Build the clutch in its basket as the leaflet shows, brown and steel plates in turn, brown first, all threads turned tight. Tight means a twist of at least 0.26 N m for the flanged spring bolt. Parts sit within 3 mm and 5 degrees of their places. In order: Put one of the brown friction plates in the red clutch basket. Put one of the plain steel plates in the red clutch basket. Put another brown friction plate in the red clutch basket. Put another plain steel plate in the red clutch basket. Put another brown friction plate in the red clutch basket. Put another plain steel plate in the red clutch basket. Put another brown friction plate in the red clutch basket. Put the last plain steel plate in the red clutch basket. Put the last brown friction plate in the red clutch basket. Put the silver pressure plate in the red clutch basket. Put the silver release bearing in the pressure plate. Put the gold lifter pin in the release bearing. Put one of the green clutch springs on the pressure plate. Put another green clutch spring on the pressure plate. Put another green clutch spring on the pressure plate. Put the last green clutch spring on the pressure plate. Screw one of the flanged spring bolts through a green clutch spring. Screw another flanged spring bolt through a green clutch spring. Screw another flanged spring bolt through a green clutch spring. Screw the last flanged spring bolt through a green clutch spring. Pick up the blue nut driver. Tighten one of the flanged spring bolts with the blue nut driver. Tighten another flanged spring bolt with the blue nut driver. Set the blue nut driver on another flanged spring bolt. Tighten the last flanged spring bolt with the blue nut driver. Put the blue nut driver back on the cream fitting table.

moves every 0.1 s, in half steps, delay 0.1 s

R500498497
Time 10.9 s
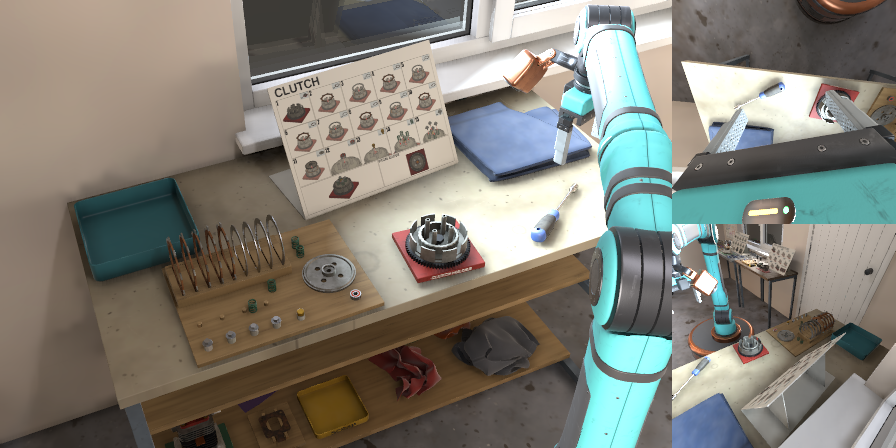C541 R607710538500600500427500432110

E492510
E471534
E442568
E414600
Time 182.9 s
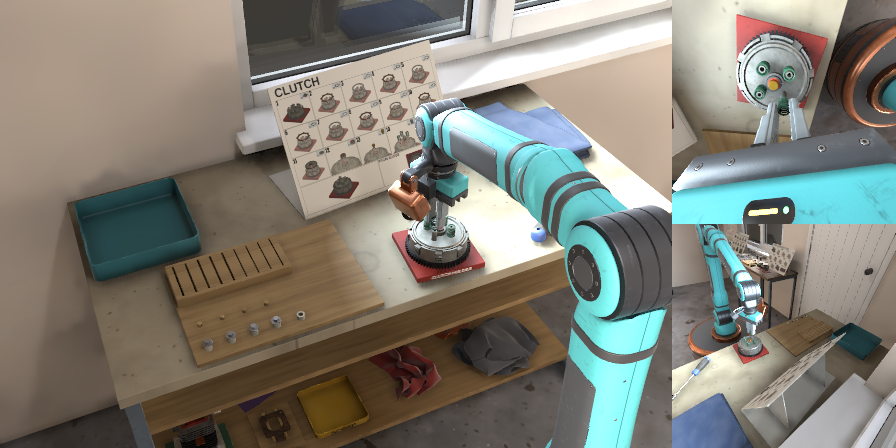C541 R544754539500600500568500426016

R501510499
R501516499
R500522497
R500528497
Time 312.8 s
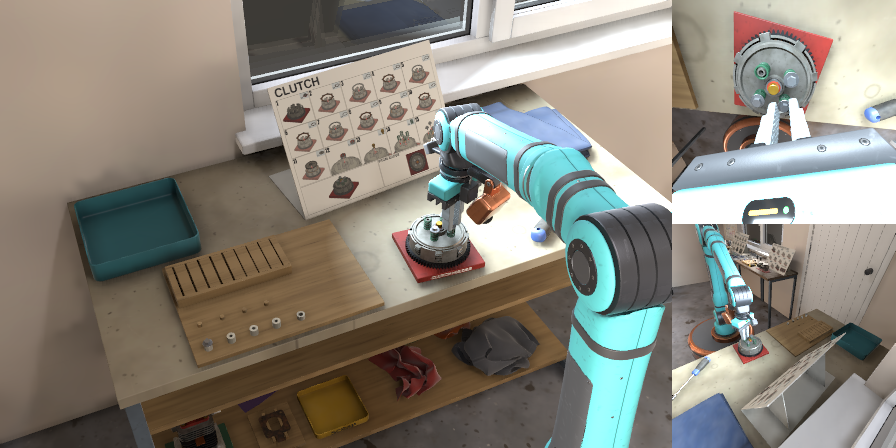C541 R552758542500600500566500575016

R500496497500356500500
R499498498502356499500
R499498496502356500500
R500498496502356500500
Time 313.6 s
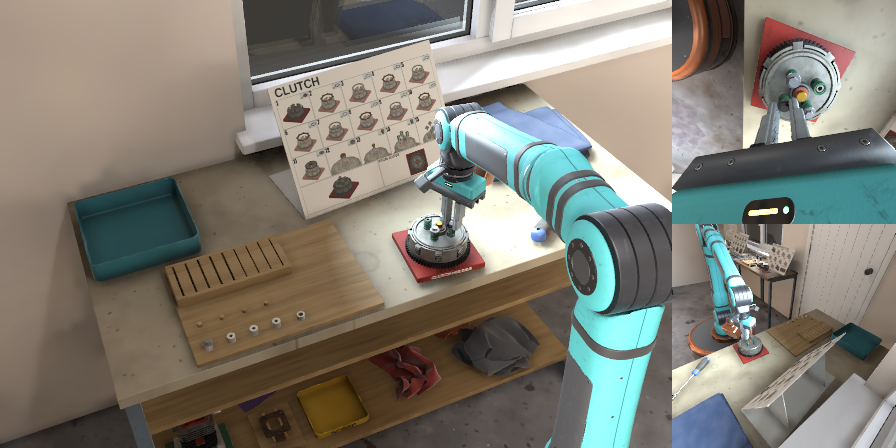C541 R552758542500600500421500562016

R500498497500508500500
R499498498501532502500
R499498498501544502500
R500498497501548502500
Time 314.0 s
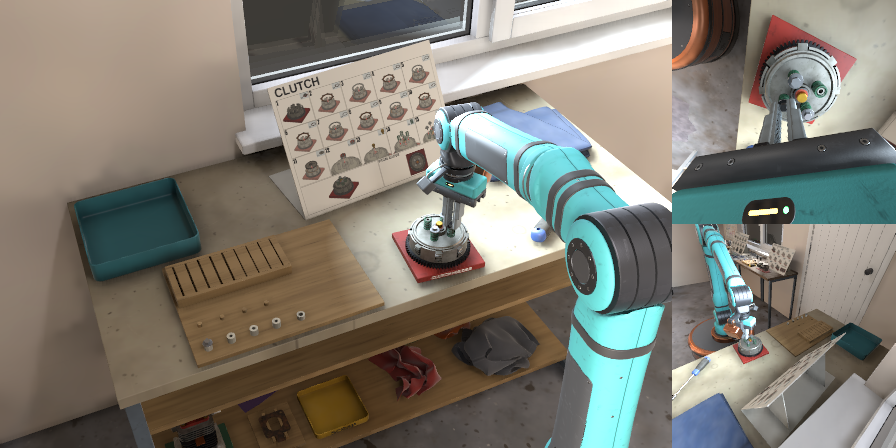C541 R552758542500600500424500565010

R500498497502550499500
R500498497501550499500
R500498497500550500500
R500498497500544500500
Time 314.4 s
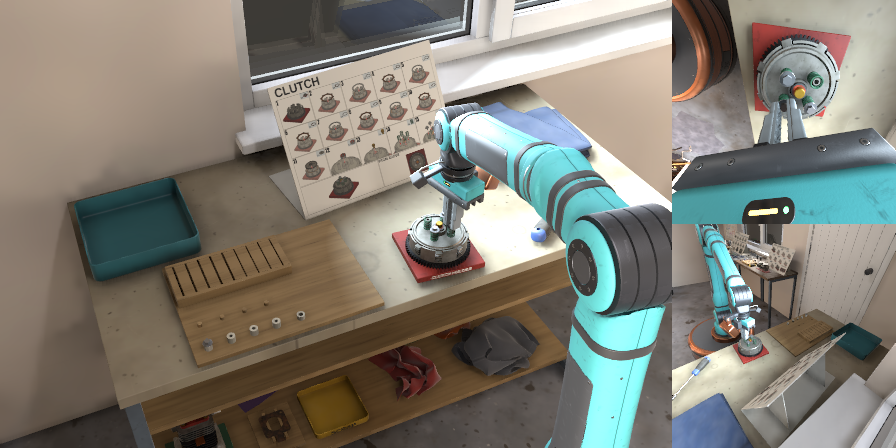C541 R552758542500600500446500584010

R499498497500534500500
R499498497500524500500
R499498497500518500500
R499498497500516500500
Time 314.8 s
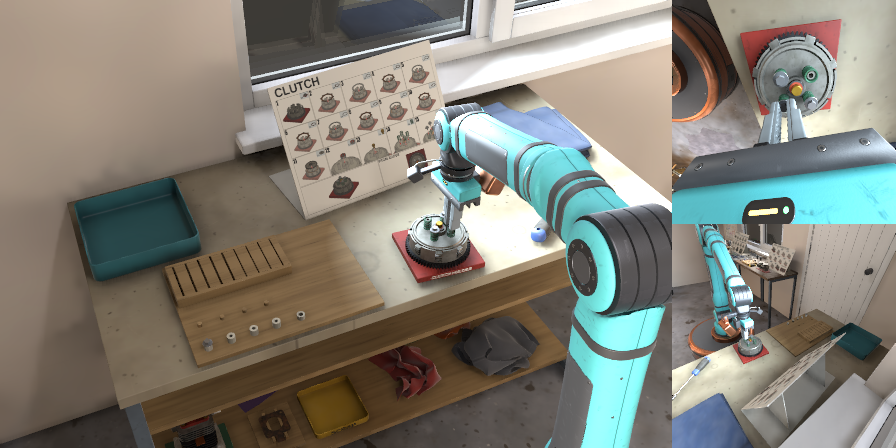C541 R552758542500600500460500592010

R501498498500516500500
R501498498500526500500
R501498498500550500500
R501498498500574500500
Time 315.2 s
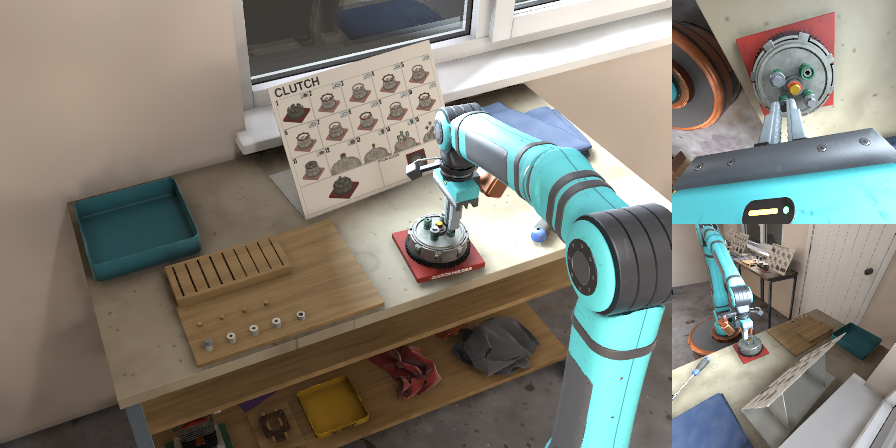C541 R552758542500600500476500597009

R499498498500588500500
R500498498500592500500
R500498498500594500500
R500498498500588500500
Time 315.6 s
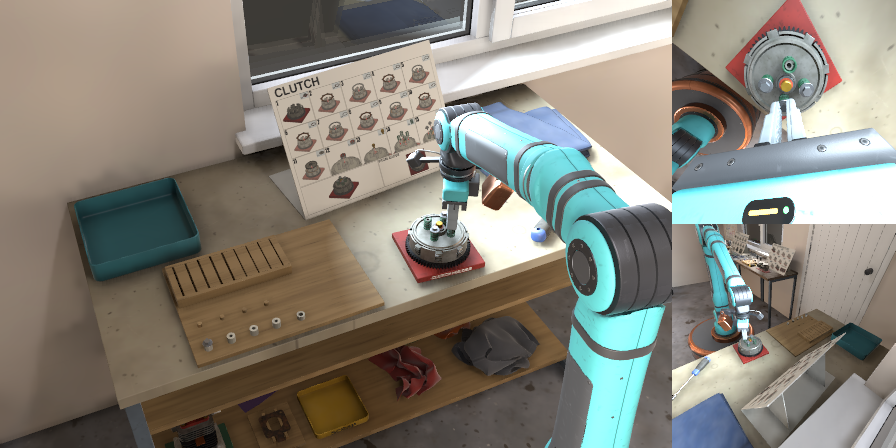C541 R552758542500600500521500598009

R499498498500472500500
hold
hold
hold
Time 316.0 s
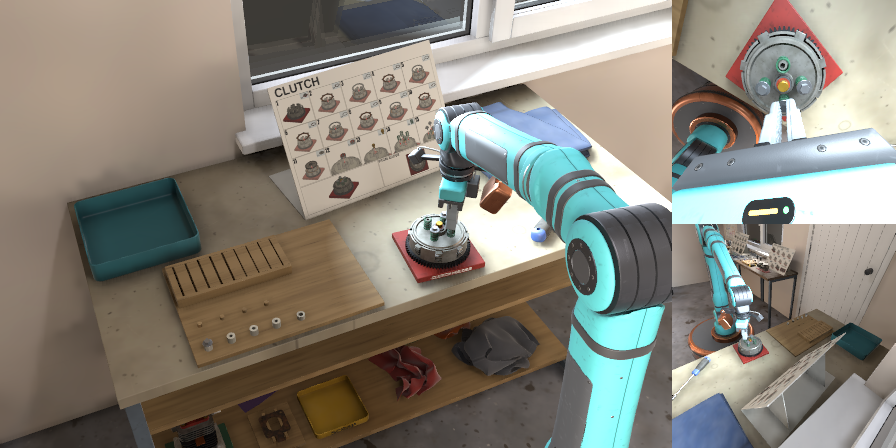C541 R552758542500600500522500597009

hold
R502498498502498500510
R500498498500498500507
hold
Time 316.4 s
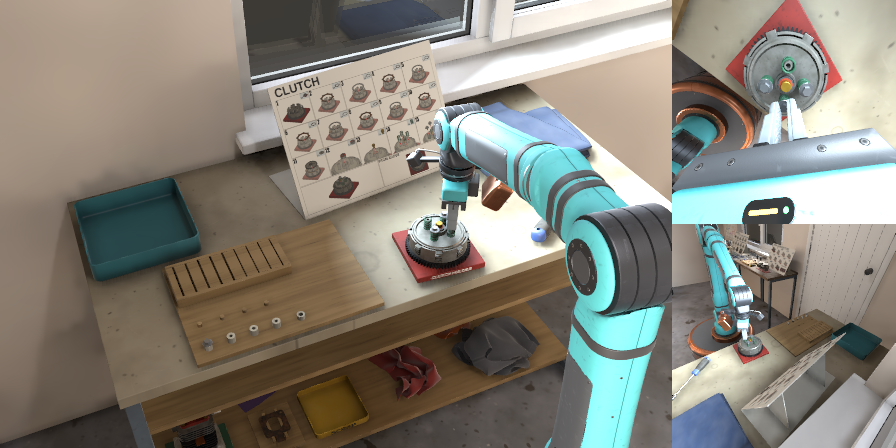C541 R552758542500600500516500599018

R500496498
R500492498
R499486496
R487478492502494500500
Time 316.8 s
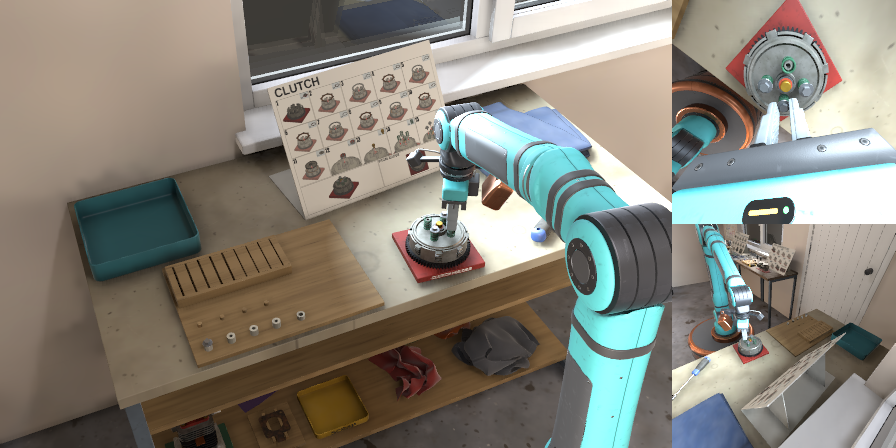C541 R552757542500600500515500599016

R467470485502484500500
R431470474502466500500
R394478461500448500500
R366488448500434500506
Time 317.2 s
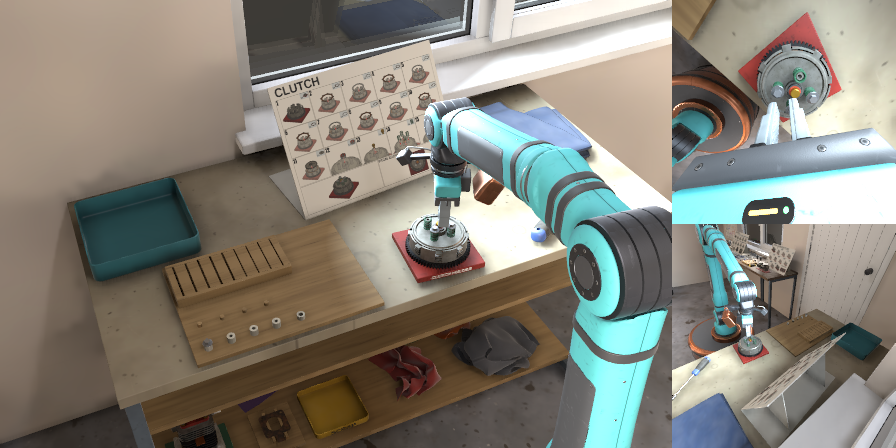C541 R546753539500600501504499600016

R350498437500426500500
R347504427500422500500
R348510418500420500500
R351516411499420502500
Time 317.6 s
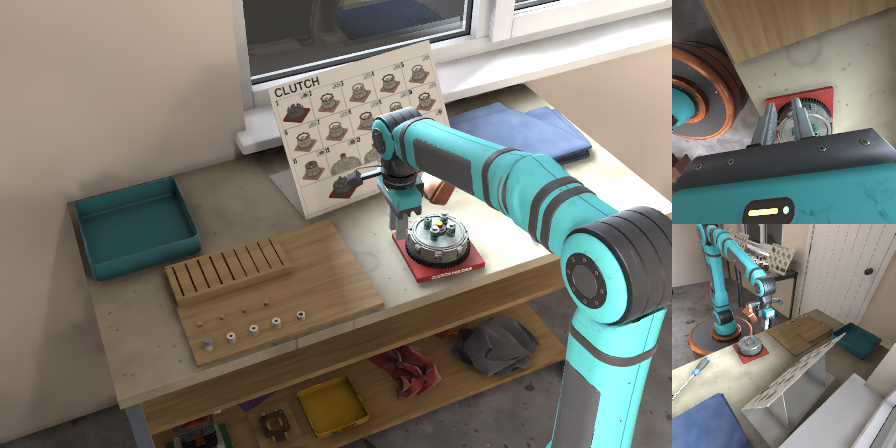C541 R521753529501600501462500593022

R352518407499420502500
R354520405499420502500
R353520405499420502500
R355520404499420501500
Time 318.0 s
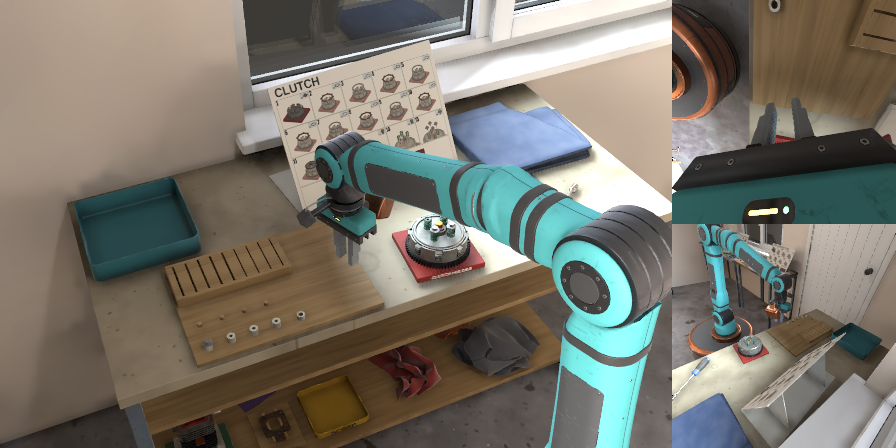C541 R496756514501600501425500566022

R356518404498420501500
R355518405498420501500
R354520405498420501500
R353518406499420503500
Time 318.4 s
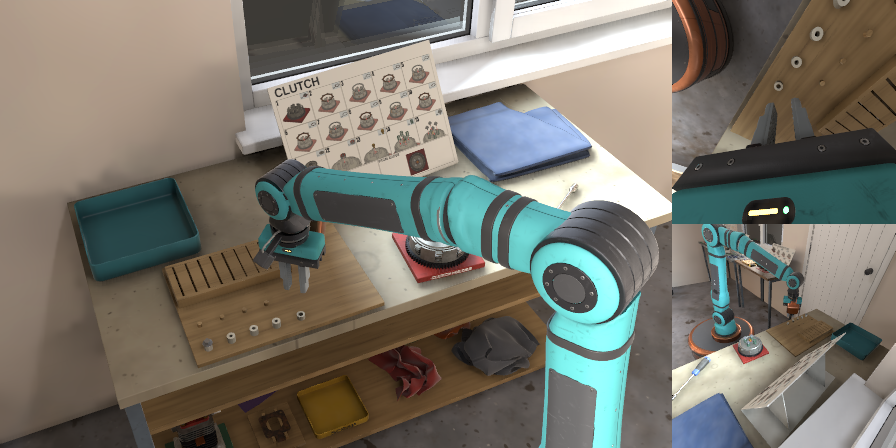C541 R469760496501600501402501519022

R354520406498420502500
R361520410498424502500
R374524418498430502500
R399524435500444502500
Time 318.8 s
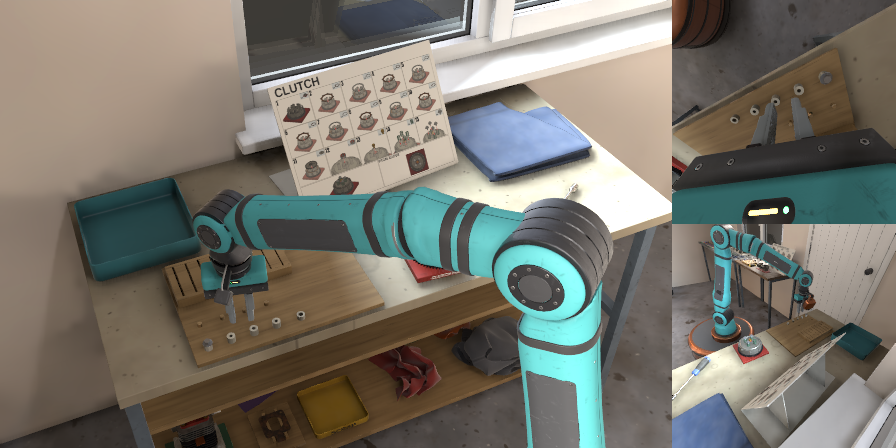C541 R445764481501600501403501474022

R431522455499462502500
R463516474499480502500
hold
hold
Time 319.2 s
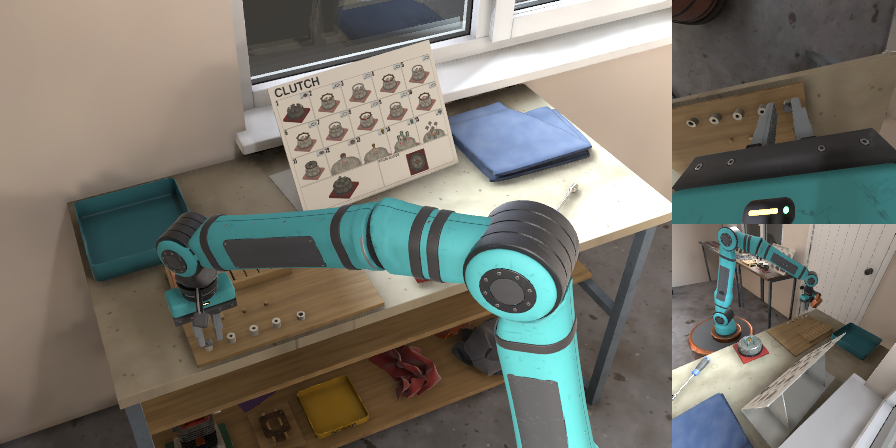C541 R436767475501600501409501458022

hold
hold
R502498501
hold
R505498504
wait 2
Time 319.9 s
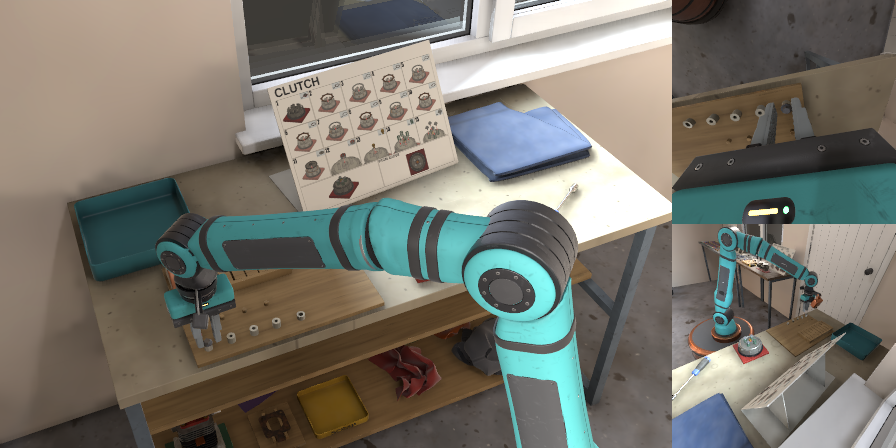C541 R436767475500600501409500458022

hold
hold
R500500504
R495502511500502500500
R492506516
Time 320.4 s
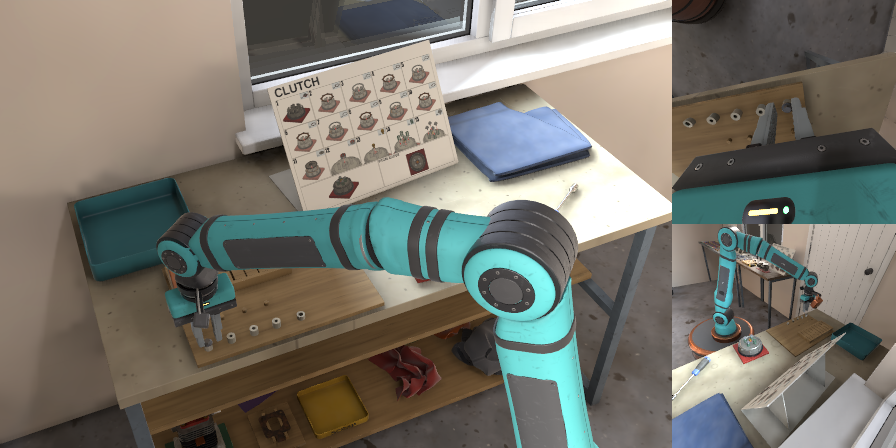C541 R436768476500600501409500458022

R492510518498504499500
R493514515
R498516510
R500516504
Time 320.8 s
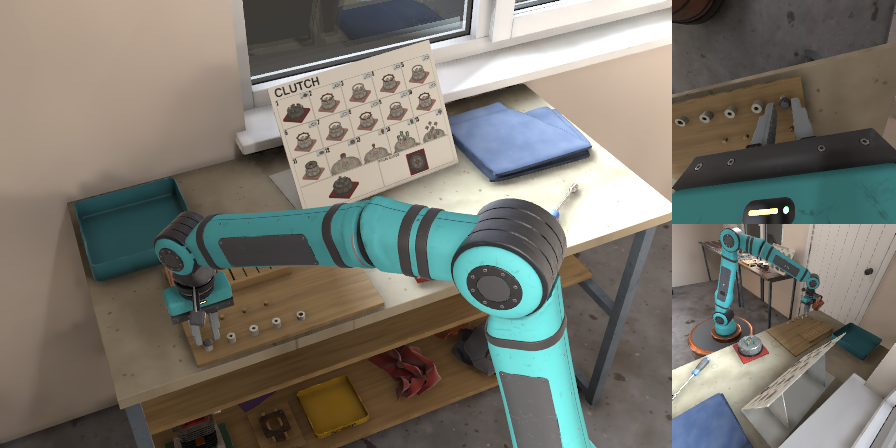C541 R434770479501600500408501460022

R502514501
hold
hold
hold
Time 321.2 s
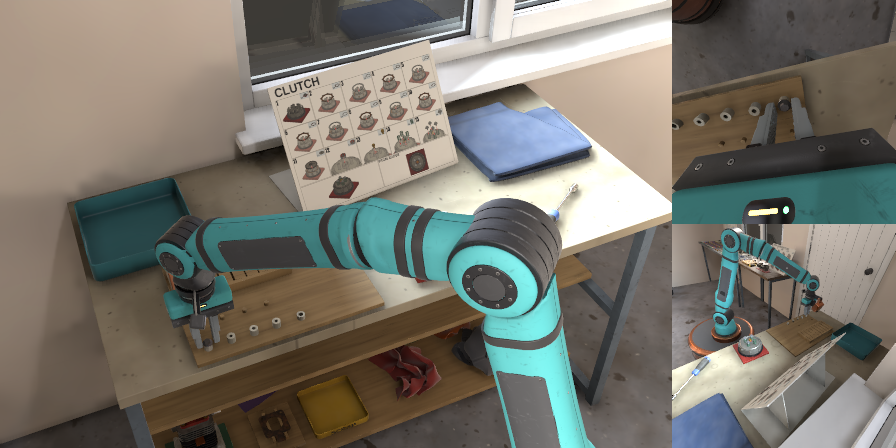C541 R434772479501600500408501460022

hold
hold
R503498499499500502478
hold
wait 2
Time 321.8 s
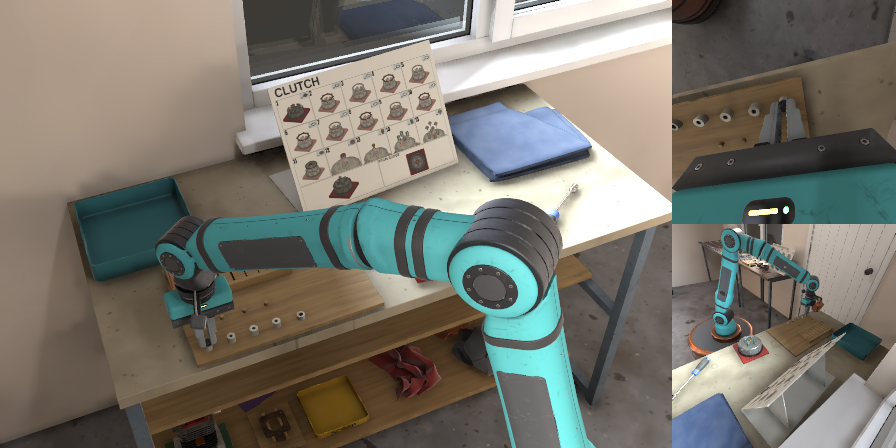C541 R434773479500600500408500460009

R502496501
R502490501
R502478501
R503452499
R506428501500498500500
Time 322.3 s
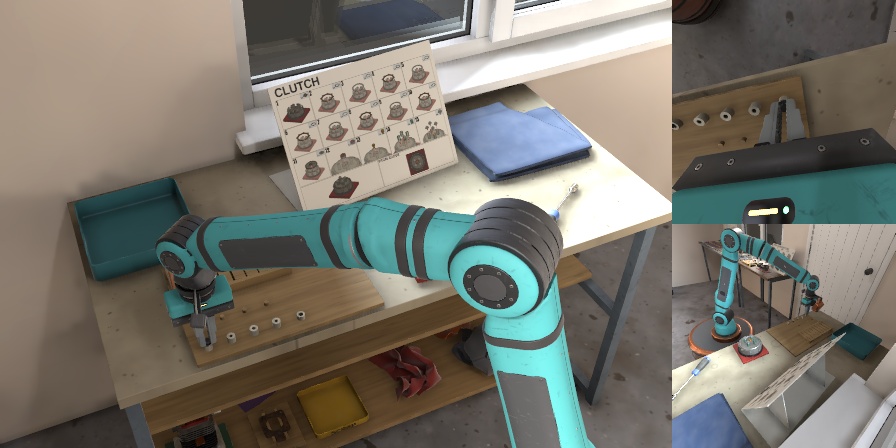C541 R434771479500600500408500460009

R522414510500488500500
R544414524502472501500
R579434545500444500500
R609456563500422500500
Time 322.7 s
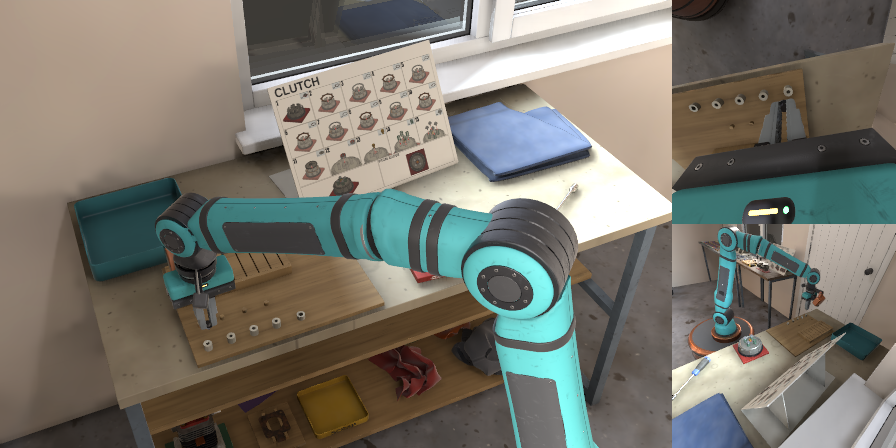C541 R437759481500600500411500454009

R634474576500404500500
R648484581501396498500
R653486585503392500500
R654488584502390499500
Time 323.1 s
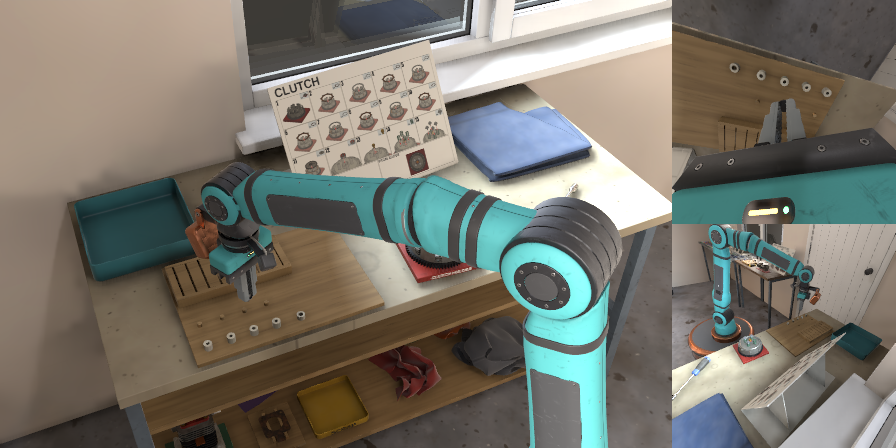C541 R456754492500600500444499417009

R651488584502390499500
R650490582501392498500
R648490582502394498500
R646490583502396498500
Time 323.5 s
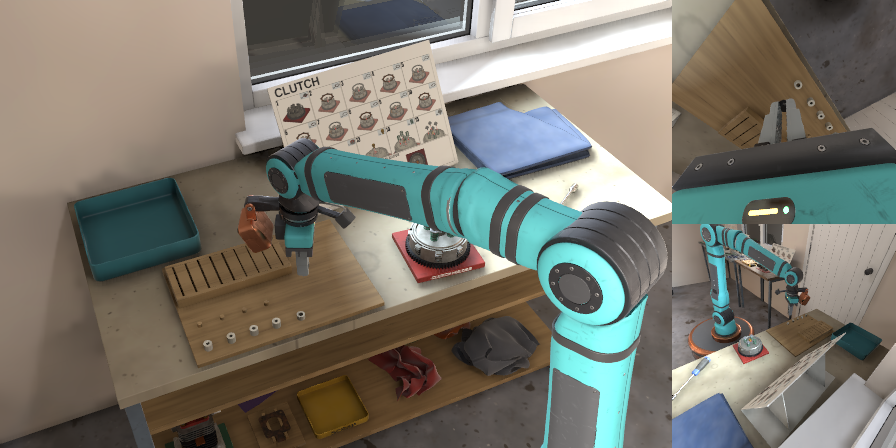C541 R485752508499600500512500401009

R647488583500396498500
R647488582501396498500
R644490582501394498500
R642490584501394498500
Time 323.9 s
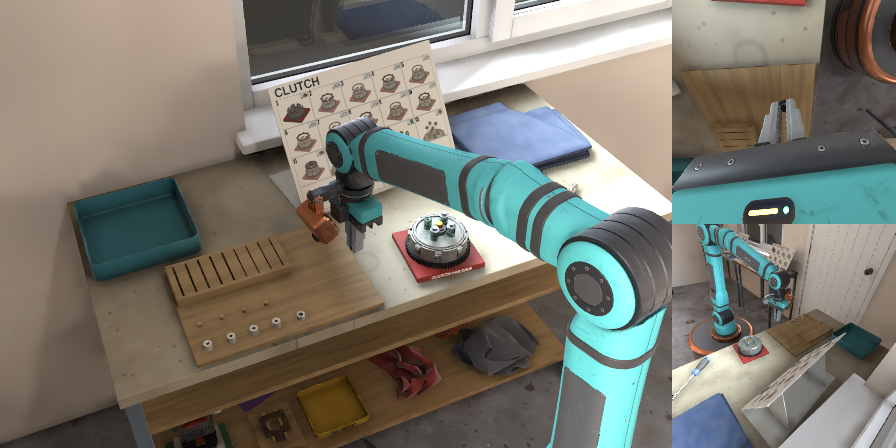C541 R509750522499600500567501426009

R638492593503394497500
R631494602502396496500
R612504599503406496500
R587514588501422498500
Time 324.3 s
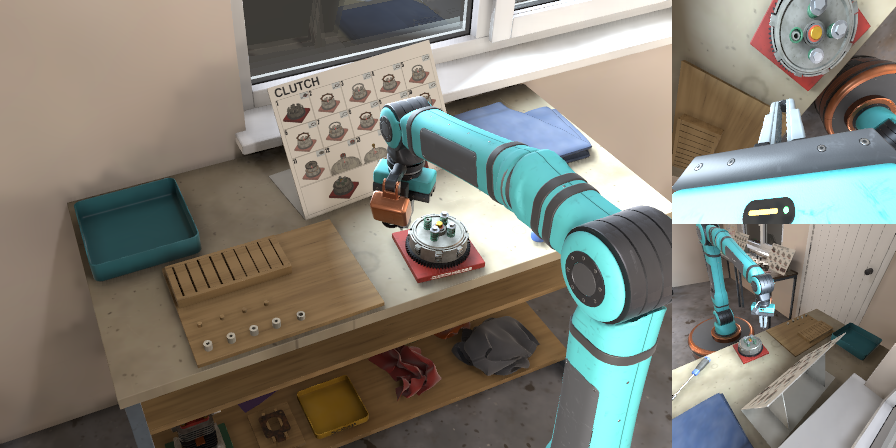C541 R529749535499600500596501471009

R556522562502446498500
R530522535502470498500
R511516514
hold
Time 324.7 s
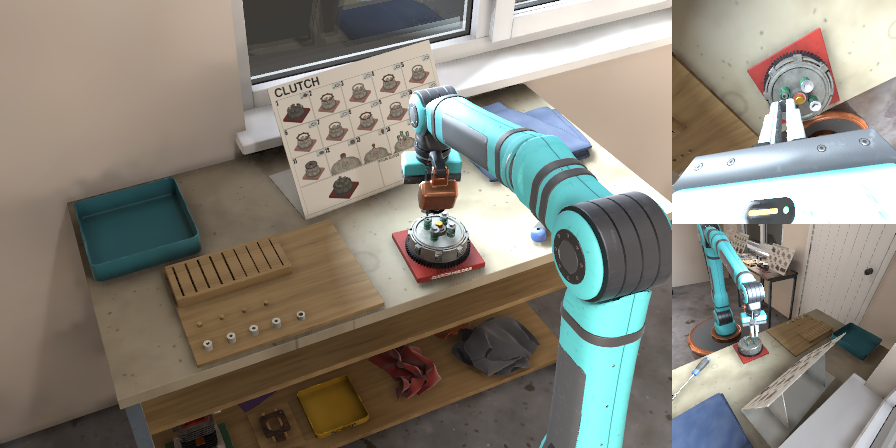C541 R541753548500600500600500508009

hold
hold
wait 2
R498498496
R499498494
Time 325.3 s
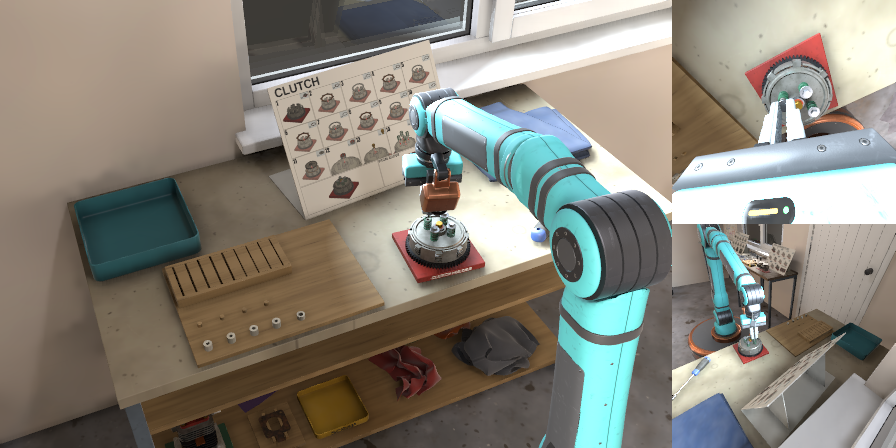C541 R541754548500600500600500509009

hold
R498496496
hold
hold
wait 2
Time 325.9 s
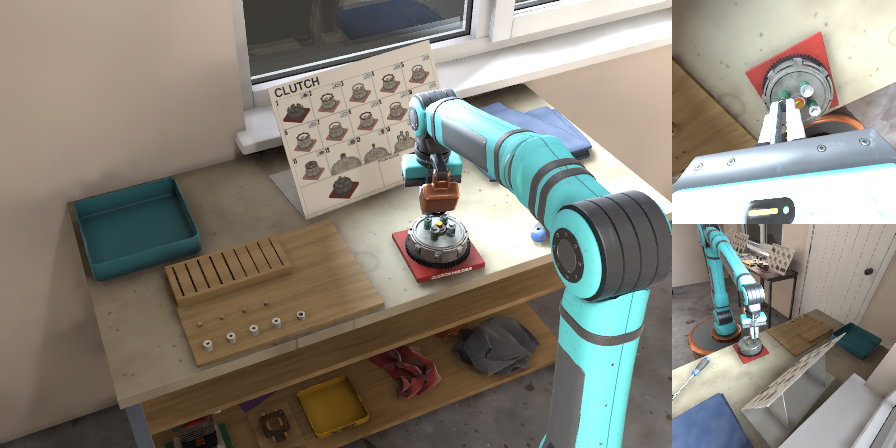C541 R541754548500600500600500509009

R500500498
R500502498
R500504496
R498506496
R498508496
